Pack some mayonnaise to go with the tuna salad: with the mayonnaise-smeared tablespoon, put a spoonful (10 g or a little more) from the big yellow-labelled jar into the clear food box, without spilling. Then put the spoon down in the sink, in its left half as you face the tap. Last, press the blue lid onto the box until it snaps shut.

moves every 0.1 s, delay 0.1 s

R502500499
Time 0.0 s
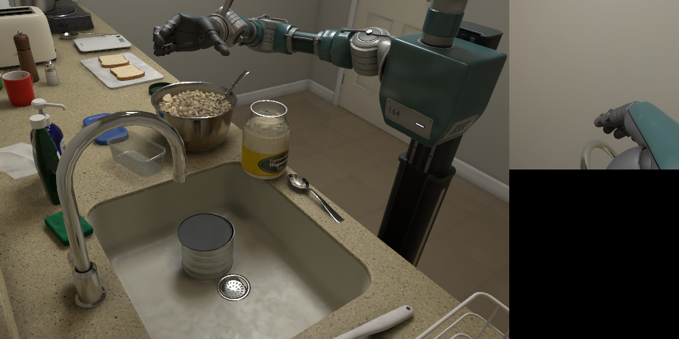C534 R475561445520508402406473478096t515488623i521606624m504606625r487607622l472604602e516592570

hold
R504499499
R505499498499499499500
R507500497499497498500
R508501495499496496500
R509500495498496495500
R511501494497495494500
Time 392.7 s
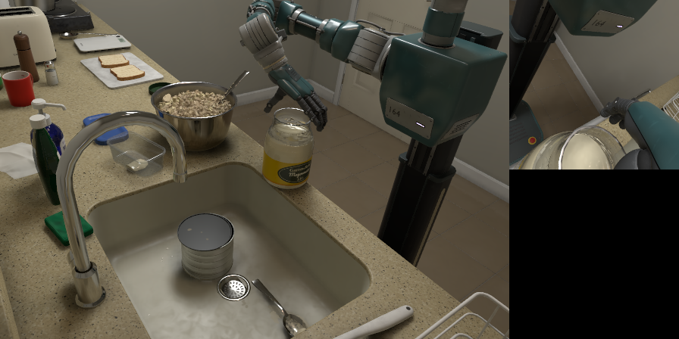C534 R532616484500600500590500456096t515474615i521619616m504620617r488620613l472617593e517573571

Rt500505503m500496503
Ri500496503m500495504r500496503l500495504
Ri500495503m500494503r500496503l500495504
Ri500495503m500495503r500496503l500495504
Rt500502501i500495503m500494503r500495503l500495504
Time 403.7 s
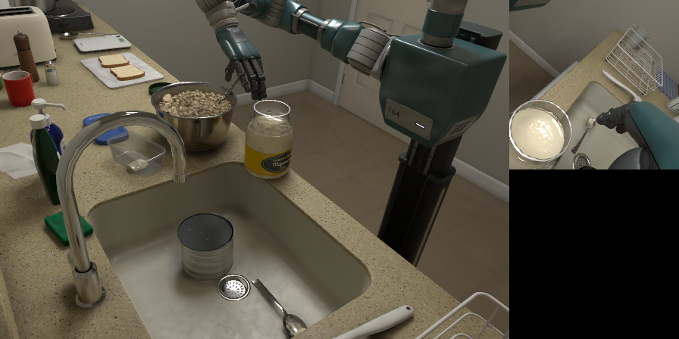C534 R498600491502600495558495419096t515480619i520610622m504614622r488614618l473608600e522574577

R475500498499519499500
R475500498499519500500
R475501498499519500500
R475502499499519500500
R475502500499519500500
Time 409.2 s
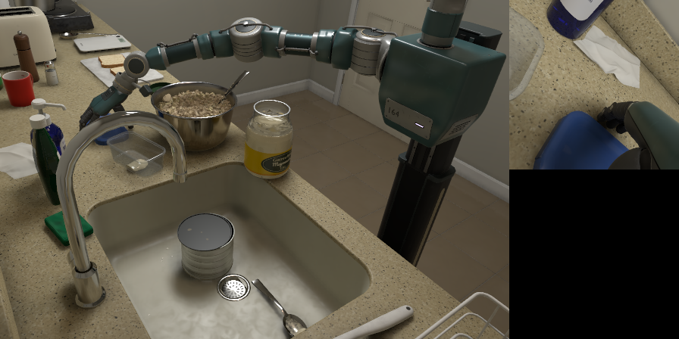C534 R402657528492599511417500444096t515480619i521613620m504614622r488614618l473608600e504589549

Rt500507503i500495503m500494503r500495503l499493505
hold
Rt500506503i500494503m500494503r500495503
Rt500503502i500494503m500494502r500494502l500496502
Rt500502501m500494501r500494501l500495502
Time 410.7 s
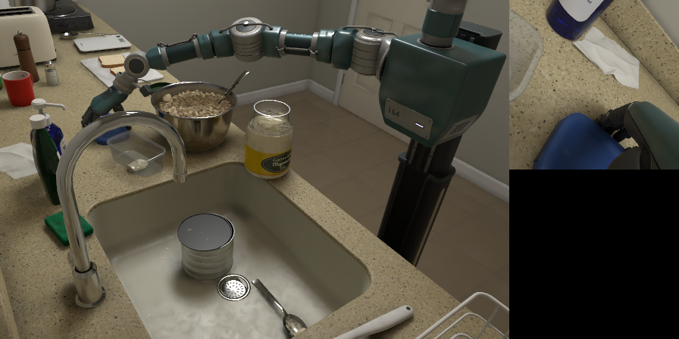C534 R402657528492599511417499444096t515486622i521605624m504600625r487601621l473583611e504589549

Rm500499500
Rt500515504i500493502m500496501r500498501l499513495
Rt500529505i499485504m500492501r500496501
Rt501540504i499480504m500488501r500495501
Rt501535504i500483504
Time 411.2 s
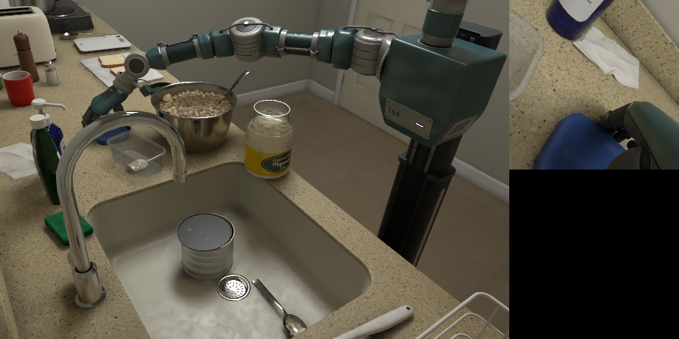C534 R402657528492599511417500444096t515490624i521602625m504599625r487600622l473593608e504589549

Rt501535503i500483503
Rt501535503m501487500r500495501
Rt501536503i500482503
hold
hold
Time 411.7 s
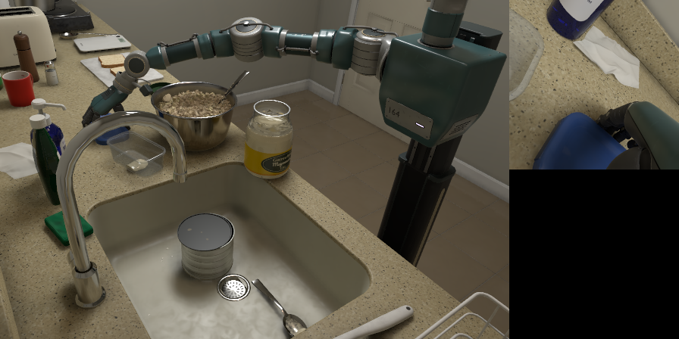C534 R402657528492599511417500444094t515491624i521601625m504600625r487600622l473594608e504589549

R503493499
R503484498
R506470495500499500500
R510460490500498500500
R516457484500496500500
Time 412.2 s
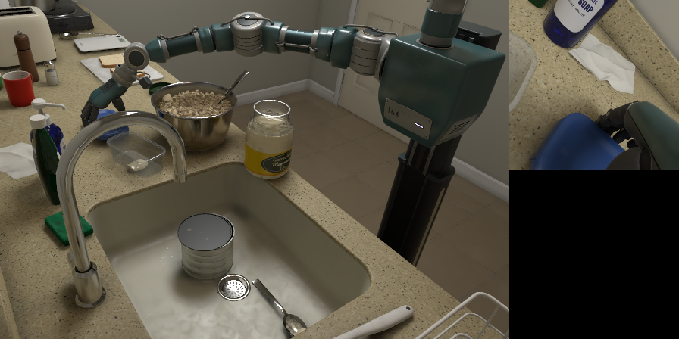C534 R403647526492599511418500443093t516492624i521600626m504599625r487599622l473594607e506583553

R520461478500495500500e509478514
R525471472500494500500
R529482466500494500500
R532492462500493500500
R534497459500493500500t499535502m500486500r501495500
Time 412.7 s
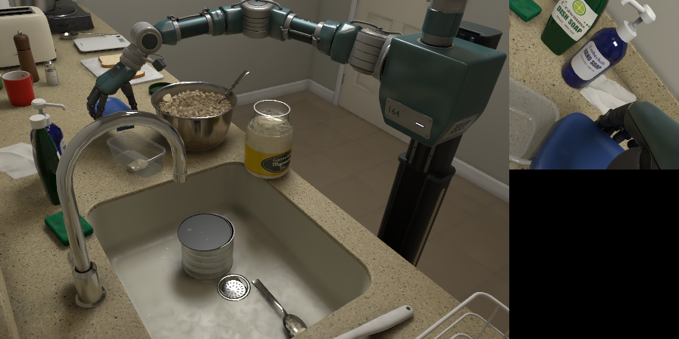C534 R416634511491599511425500434093t516492624i521600626m504599625r487599622l473594607e510575562

R535498458500493500500
R535499458500493499500e502495501
R533499460499493499500
R530499464499493500500r500494501
R523499474500495500500
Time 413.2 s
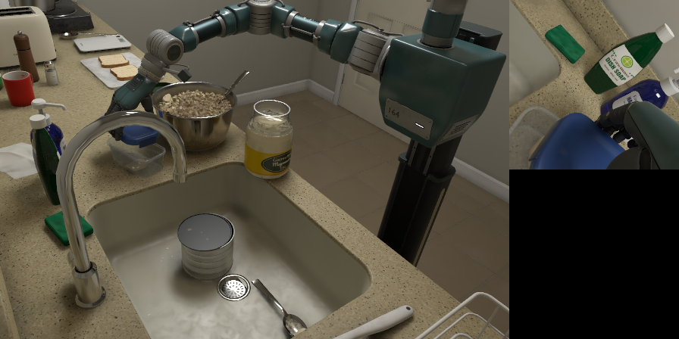C534 R433634490489599509434500425093t516492624i521600626m504599625r488599622l473594607e511574563

R516499483500497500500
R509499491500498500500t498534502
hold
hold
hold
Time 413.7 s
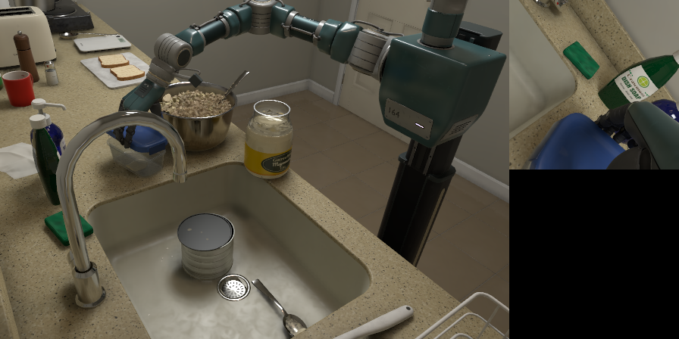C534 R437634486489599509436500423093t515492624i521600626m504599625r487599622l473594607e511574563

hold
R501499500
R500500501
hold
hold
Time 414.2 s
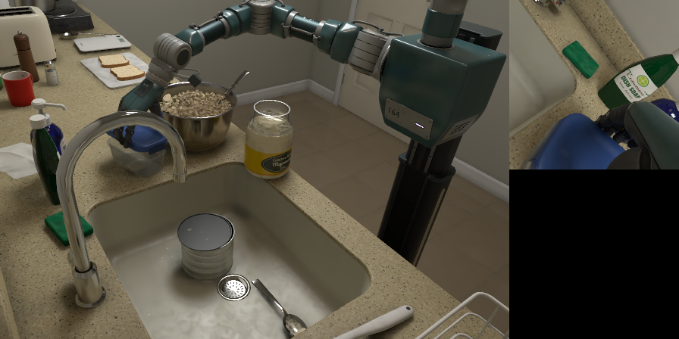C534 R437634486489599509436500423093t515492624i521600626m504599625r487599622l473594607e511574562

hold
R502505496504499498500
R501511493509498496500
R500513491510498495500
R500512493507499497500
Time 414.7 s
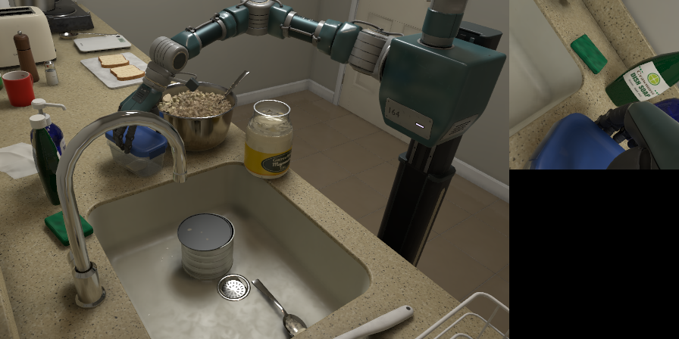C534 R437638484494598518438510422093t515492624i521600626m504599625r487599622l472595607e508573556

R502510497504499498500
R503508501e498498495
R503504502e500498499
R504501503
R504501504
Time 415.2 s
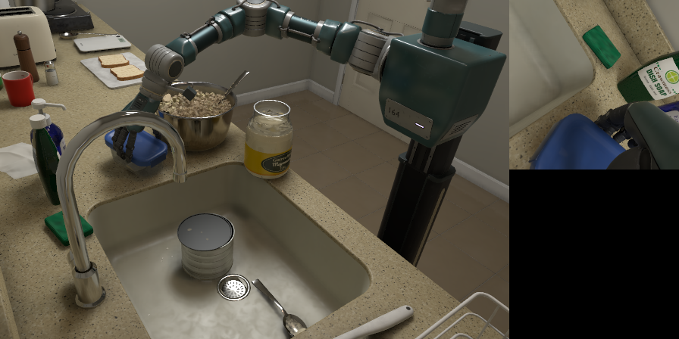C534 R437641484495598521439514422093t514492624i521600626m504599625r487599622l472595607e507572554

R503501505
R500500504t500533503i500486503r501493501
R498499504499501500500
R499500504497501501500
R500502503495500501500
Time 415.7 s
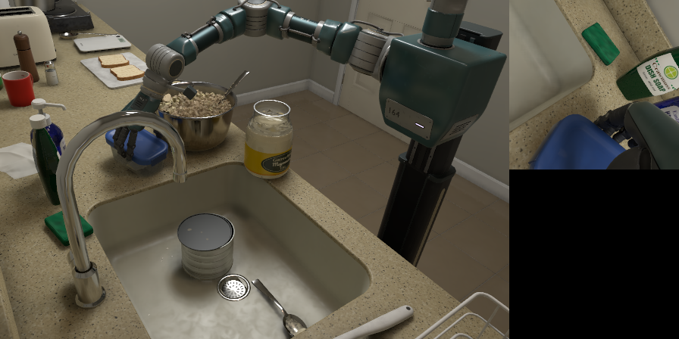C534 R437642486495598520439512422093t514491624i521600626m504599625r488599622l472595607e508573556

R502503502494500501500
R502503501493500501500
R502503501495500501500
R502504500497500501500
hold
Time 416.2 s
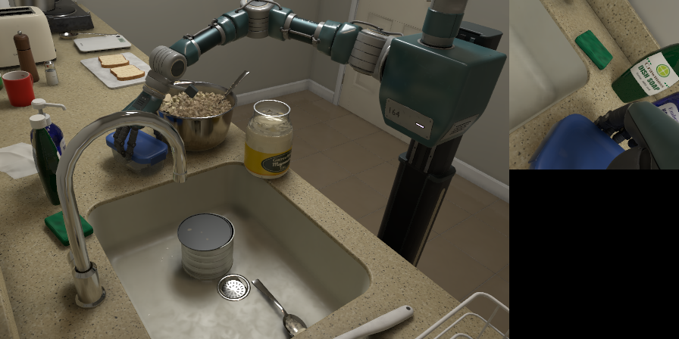C534 R436643487493599510439504421094t514491624i521600626m504598625r488598622l472596607e509576560

hold
hold
R502502500502500500500
R502501500504500500500t502534503m500488500r500495501
R501499499505500499500
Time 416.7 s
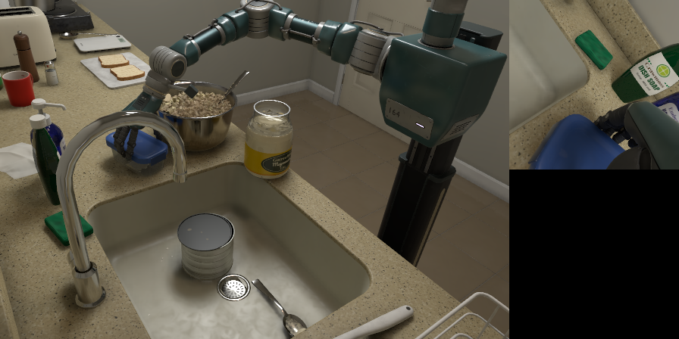C534 R436643487493599512438506421093t514491624i521600626m504598625r488598622l472596607e509575559

R501498498506500499500
R502497498506500499500
R502497499505500499500
hold
R502498499502500500500
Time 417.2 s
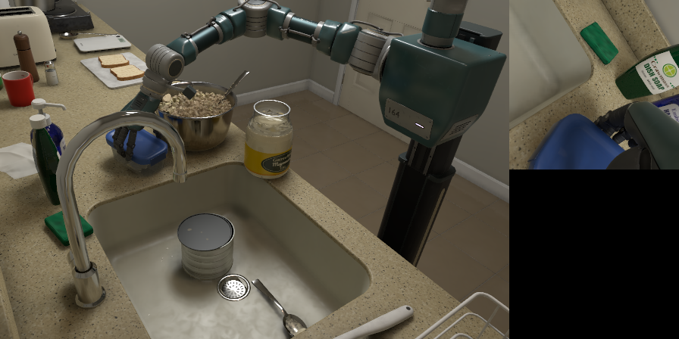C534 R436642486495598520439513422093t516491624i521600626m504598625r487598622l472596607e507573556

hold
hold
hold
Rt499533503i499486503
hold
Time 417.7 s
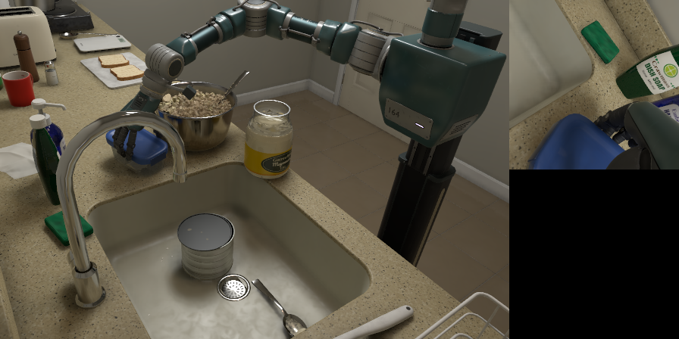C534 R436642486495598521439514422093t516491624i521601626m504598625r487598622l472596607e507573555

hold
hold
R501499501499500500500
R502500502
R502500503497500499500t498533503
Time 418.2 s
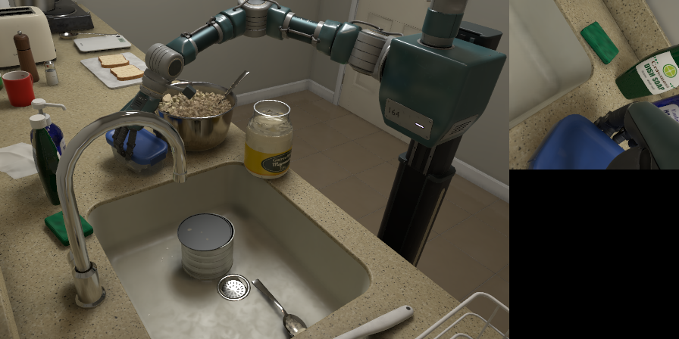C534 R436642487495598520439513422093t516491624i521601626m504598626r487598622l472596607e507573556

R502500503496500500500
R502502503495500501500
R502502502494500501500
R502503502493500501500
R502503501494500501500
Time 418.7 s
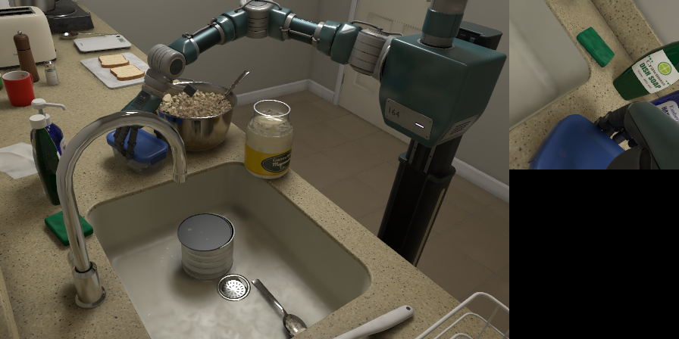C534 R436643488495599510439505421094t515491624i521601626m504598626r487598622l472596607e509576560

R502503501
R502504500
hold
R502504500
R502504500
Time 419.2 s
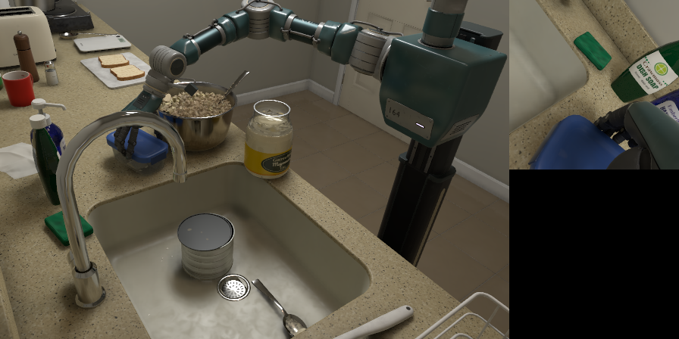C534 R437643488495600508439503421094t514490624i521600626m504598626r487598622l472596607e510576561

hold
hold
hold
Ri500487502
hold
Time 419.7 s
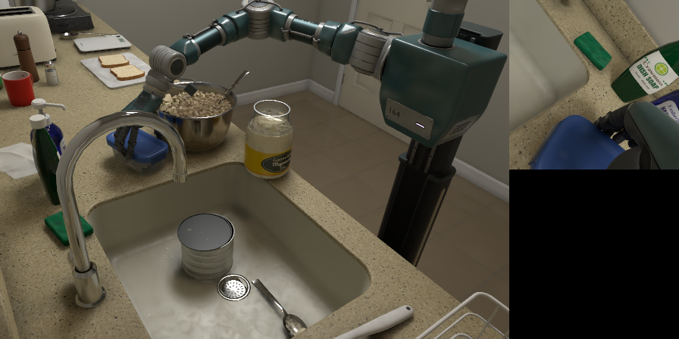C534 R437643488495600508439503421094t514490624i521601626m504598626r487598622l472596607e510576561

hold
R502507501
R502510501
R502513501
R502516501500499500500t502535504i500488503m500490500
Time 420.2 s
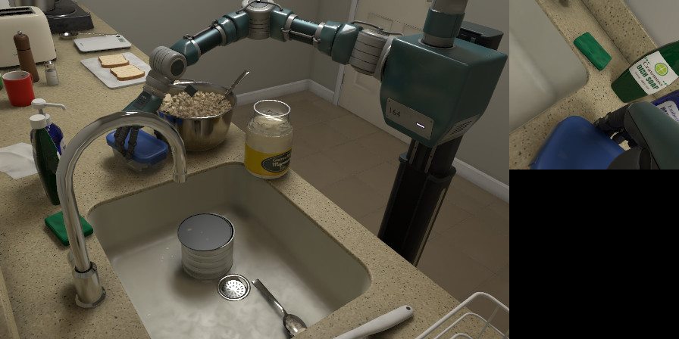C534 R436643487494600507439502421095t513489623i521600626m504597626r487597623l472596607e510577561

R502519501t503539504i500484503m500491500r500498500
R502522502
R502523502
R502523502
R502521502i500484503r501497500
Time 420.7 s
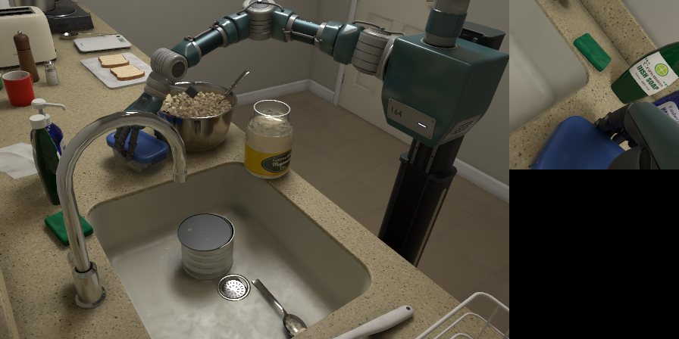C534 R436644487493600506439500421096t513487623i520599626m503596625r487597622l472596607e509578560

R502518502
R502511502
R503504502e501498502
R503498502e501497502
R503494501e502495502
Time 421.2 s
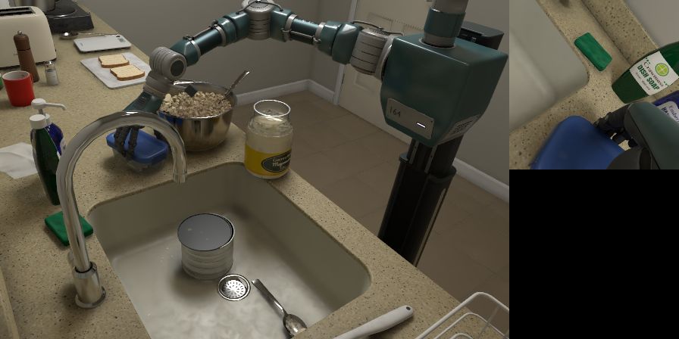C534 R436643487495600507439503421094t514489623i521599626m504597626r488597622l472596607e510576561

R503494500e502497502
R503494499t500538504m500490500r500496500e501501502
Re500500500
hold
hold
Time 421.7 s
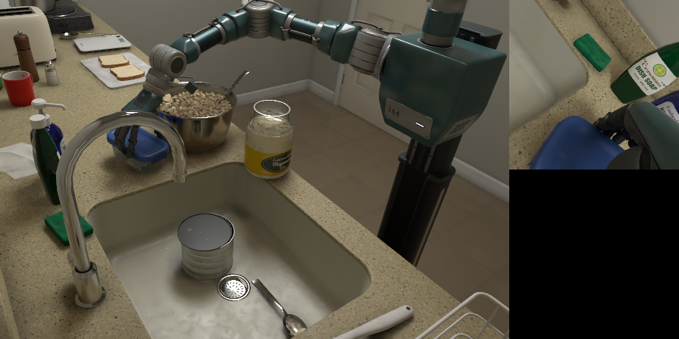C534 R437642488494600507439502421094t515490624i521599626m503597626r488597622l472596607e510576562

R502499500i500483503r500495500
Rt499537504m501490500
R502501500
R501502499
R501503499r501494501
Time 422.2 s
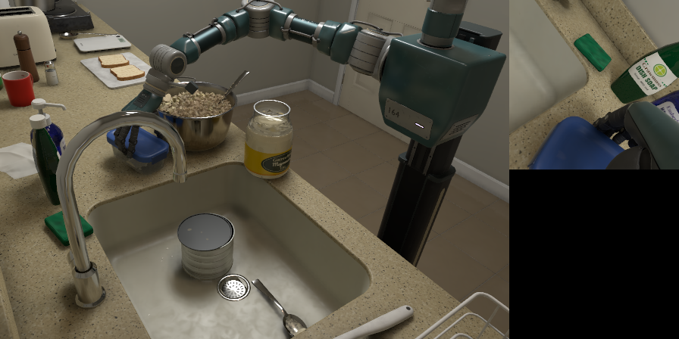C534 R437642488494600507439502421094t514489623i521599626m504597626r487597621l472596607e510576561

R502504499
R502503500
hold
hold
Rt502530505i499487503m500492500r500496500
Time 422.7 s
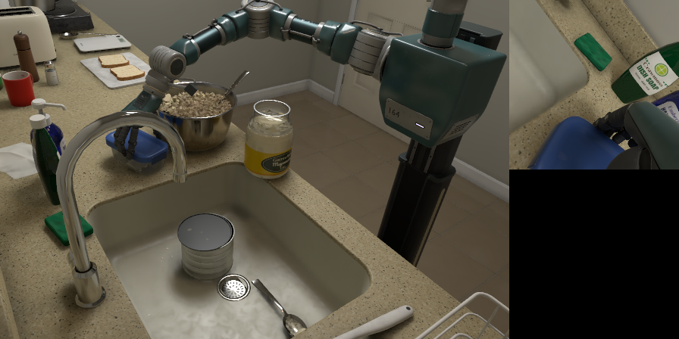C534 R436643488494600507439502421094t512489623i521599626m504597626r488597622l472596607e510576561

Rt501511503i500495501m500497500r500498500l500501500
Rt500499500i500501500m500501500r500501500
Ri500502500m500501500r500501500
Rt500499499i500502499m500502500r500502500l500502499
Rt500499499i500502499m500502500r500502500l500502499
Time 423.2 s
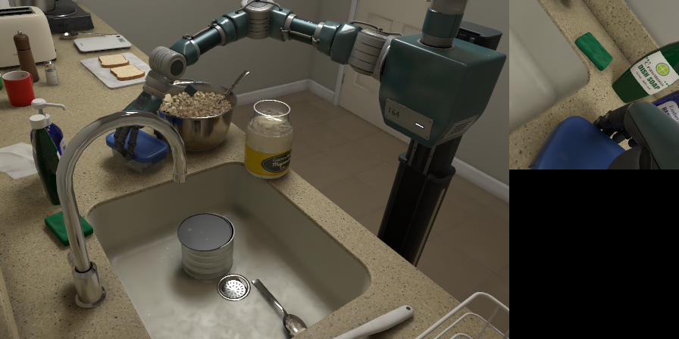C534 R437643488494600507439502421096t512487622i521601626m504599626r488599622l472597606e510576561

Rt501496498i500508496m500506500r500506500l500505498
Rt502491495i500516492m500514496r500515496l500513492
R502500500t503491495i500518490m500514495r500514495l500512492
Rt502496497
Rt502500500i500503497r500504498l500506496
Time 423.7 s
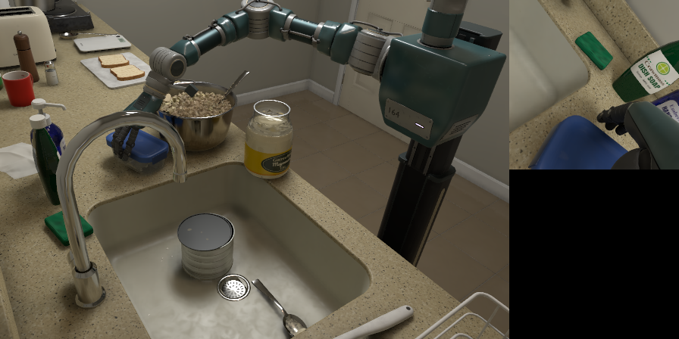C534 R437644488494600507439502421096t515477617i521616618m504614621r488614617l473608600e510576561

Ri500498501m500501499l499506496
Rl499504497
hold
Rt499500500
hold
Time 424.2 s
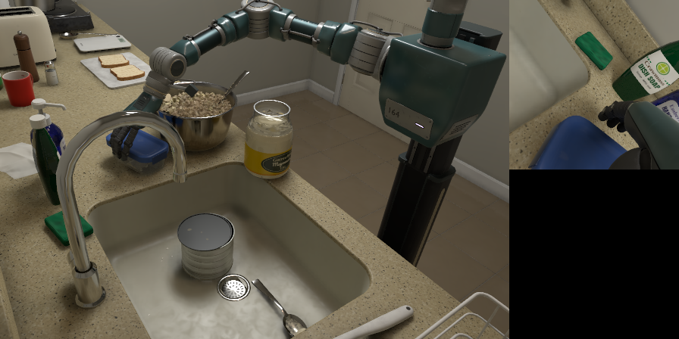C534 R437644488494600507439502421096t516479618i521614619m504615620r488616617l472612597e510576561

hold
R502492500
R503482500
R506468500
R510458501
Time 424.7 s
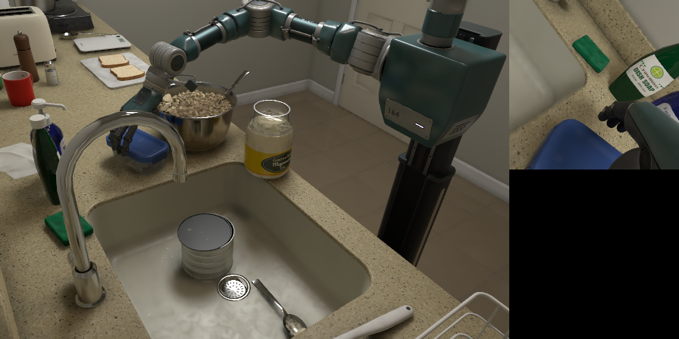C534 R437637488494600507439502421096t515479618i521614619m504615620r488616617l472612597e511575563

R513454502
R515456502
R513466502t500499499e506492507
R509477501e504493504
R505489500
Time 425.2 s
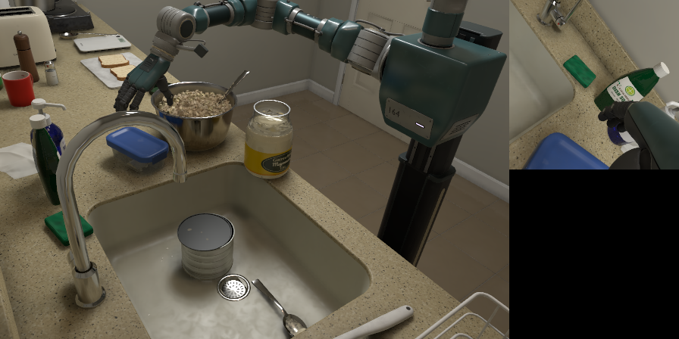C534 R443617489494600507439502421096t515479618i521614619m504615620r488616617l472612596e514571567

R503496500
hold
hold
hold
hold
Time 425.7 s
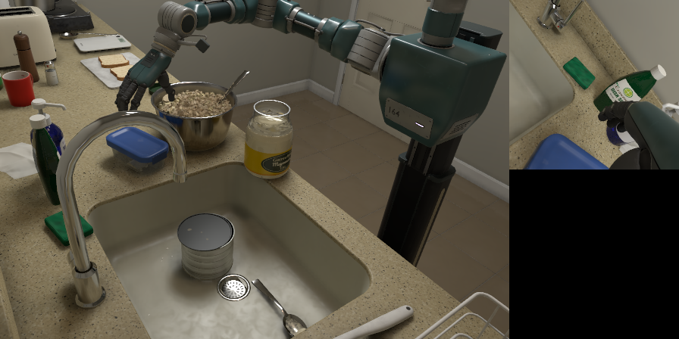C534 R443616489494600507439502421096t515479618i521614619m504615620r488616617l472612596e515570567

hold
hold
hold
hold
hold
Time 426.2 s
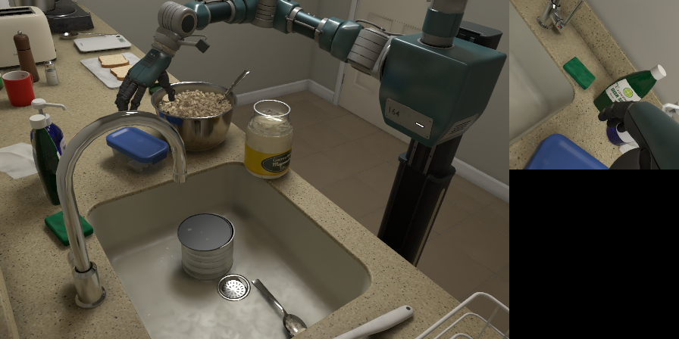C534 R443617489494600507439502421096t515479618i521614619m504615620r488616617l472612596e515570567

hold
hold
hold
hold
hold
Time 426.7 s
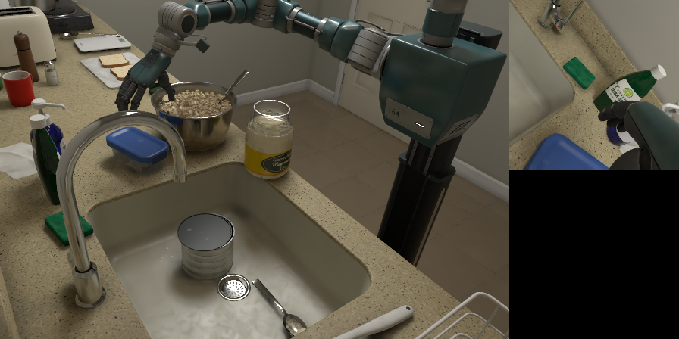C534 R443617489494600507439502421096t515479618i521614619m504615620r488616617l472612596e515571567

hold
hold
hold
hold
hold
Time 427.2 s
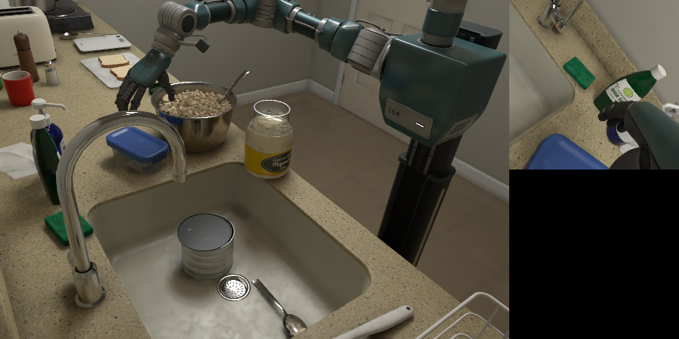C534 R443617489494600507439502421096t515479618i521614619m504615620r488616617l472612596e514570567

hold
hold
hold
hold
hold
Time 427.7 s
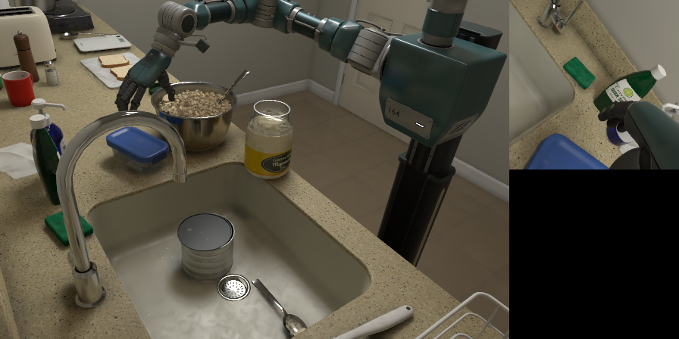C534 R443617489494600507439502421096t515479618i521614619m504615620r488616617l472612596e514570567

done
